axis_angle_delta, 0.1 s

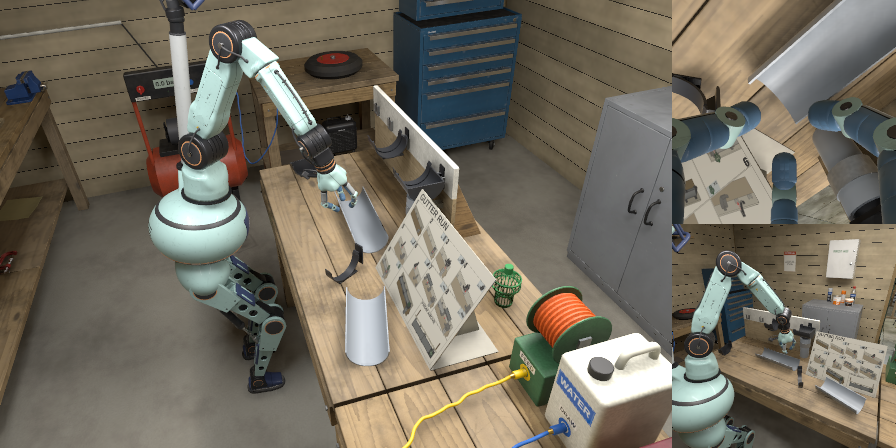R 354 -253 195, 30 8 -95, 90 29 31, 37, tips 0 -26 146, 23 13 147, -23 14 147. Base. Camera 27 -1544 1068, 18 79 -58, 96 -27 -6

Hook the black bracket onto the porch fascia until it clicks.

position: -2.9 -4.2 -1.9; rotation: -0.16 0.22 0.96 2.9; gripper: 3.7; thumb: 0.0 0.0 0.0; index: 0.0 0.1 0.0; middle: 0.0 0.0 0.0
base: 0.0 0.0 0.0
